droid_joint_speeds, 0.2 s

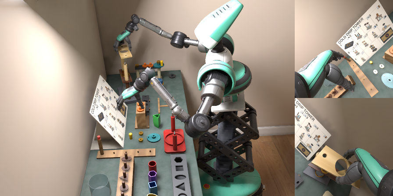R joints 90 29 -41 64 62 -89 -3, 668 -207 352, -1 0 -100, 90 43 -1, 69, tips 15 5 125, 23 89 126, 6 89 125, -10 42 56, -22 42 51. L joints 35 68 4 117 68 -94 24, 472 371 308, 0 0 -100, -100 0 0, 96, tips 15 12 123, 21 -106 124, 4 -106 125, -12 -107 122, -28 -104 102. Torso joints 231. Base. Camera 44 1656 1226, 21 -81 -54, -98 -21 -8

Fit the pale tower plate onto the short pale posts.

[0.10, -0.15, -0.06, -0.39, -0.11, 0.12, -0.10, 0.44, 0.000, 0.000, 0.000, 0.000, 0.000, 0.000, 0.000, 0.000, 0.000, 0.000, 0.000, 0.000, 0.000, 0.000, 0.000, -0.01, 0.00, 0.01, 0.00, 0.00, 0.00, 0.00, 0.00, 0.000, 0.000, 0.000, 0.000, 0.000, 0.000, 0.000, 0.000, 0.000, 0.000, 0.000, 0.000, 0.000, 0.000, 0.000, 0.000, 0.000, 0.000, 0.00]
